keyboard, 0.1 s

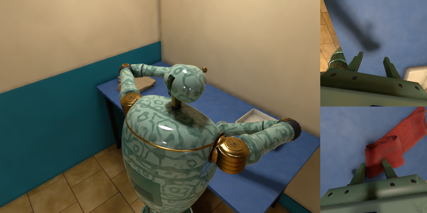R 345 954 795, 26 96 6, 93 -27 25, 48. L 89 777 1054, 8 100 3, 93 -9 37, 60. Base. Camera 1778, -2 61 80, 100 4 0

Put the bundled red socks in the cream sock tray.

R> f1
